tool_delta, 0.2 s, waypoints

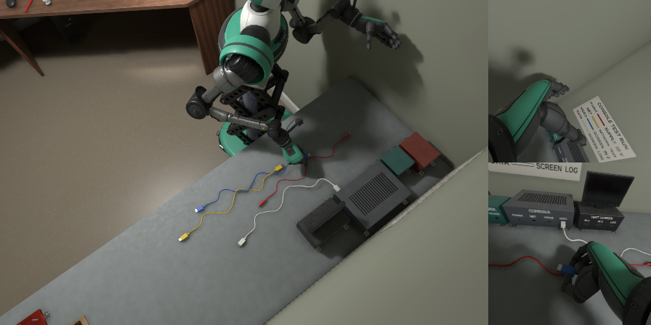R 190 1428 607, 48 87 16, 31 0 -95, 6, tips 18 32 107, 18 60 109, 6 45 63, -10 42 56, -22 41 51. L 452 1029 878, 20 12 -97, -97 -11 -22, 96, tips 15 12 123, 21 -106 124, 4 -106 125, -13 -107 122, -28 -104 102. Base. Camera 1465, -5 92 38, 100 6 0

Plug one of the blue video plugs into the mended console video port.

R525516494487502521494t500505497i502492496m500500500r500502500l500500500 L500499500 B500500500
